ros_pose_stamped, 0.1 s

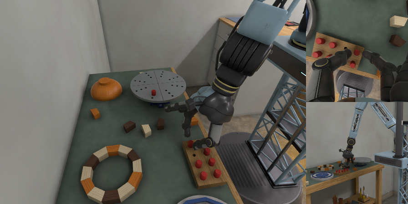R 552 256 64, 31 7 -95, 36 -93 5, 26, tips 0 -26 176, 30 125 157, 0 23 178, -30 122 159. Base. Camera 693 597 490, -4 -78 -63, -100 6 -1
pose: {position: {x: 0.5523, y: 0.2562, z: 0.0643}, orientation: {x: -0.970, y: -0.182, z: -0.162, w: 0.006}}
gripper: {position: 0.0260}
thumb: {thumb_x: 0.0000, thumb_y: -0.0258, thumb_z: 0.1761}
index: {index_x: 0.0303, index_y: 0.1246, index_z: 0.1570}
middle: {middle_x: 0.0000, middle_y: 0.0234, middle_z: 0.1777}
ring: {ring_x: -0.0303, ring_y: 0.1220, ring_z: 0.1594}
base: {forward: 0.0000, left: 0.0000, turn_left: 0.000}

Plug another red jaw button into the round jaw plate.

pose: {position: {x: 0.5524, y: 0.2564, z: 0.0501}, orientation: {x: -0.970, y: -0.182, z: -0.163, w: 0.006}}
gripper: {position: 0.0235}
thumb: {thumb_x: 0.0000, thumb_y: -0.0228, thumb_z: 0.1761}
index: {index_x: 0.0303, index_y: 0.1245, index_z: 0.1576}
middle: {middle_x: 0.0000, middle_y: 0.0225, middle_z: 0.1787}
ring: {ring_x: -0.0303, ring_y: 0.1257, ring_z: 0.1558}
base: {forward: 0.0001, left: 0.0000, turn_left: 0.000}
